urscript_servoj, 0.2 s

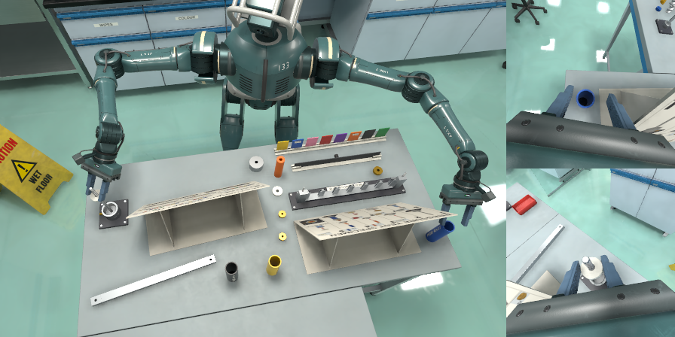R joints 111 80 -109 98 -120 59 51, 548 -522 180, 65 -30 -70, -42 -91 0, 38. L joints 109 70 -115 53 -66 52 -23, 579 626 159, 62 0 -78, 0 -100 0, 62. Torso joints 281. Base. Camera 974 -37 1170, -48 1 -88, -3 100 3
servoj([1.9447, 1.3914, -1.9046, 1.7036, -2.0863, 1.0347, 0.8917]) # right
rq_move(166) # right
servoj([1.8956, 1.2170, -2.0025, 0.9270, -1.1575, 0.9028, -0.4025]) # left
rq_move(112) # left
set_torso([0.281])
set_base([0.000, 0.000, 0.0000])

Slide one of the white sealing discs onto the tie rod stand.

servoj([1.8461, 1.3896, -1.9539, 1.7030, -2.1748, 0.9171, 0.9887]) # right
rq_move(255) # right
servoj([1.8953, 1.2161, -2.0025, 0.9258, -1.1571, 0.9031, -0.4026]) # left
set_base([0.000, 0.000, 0.0001])
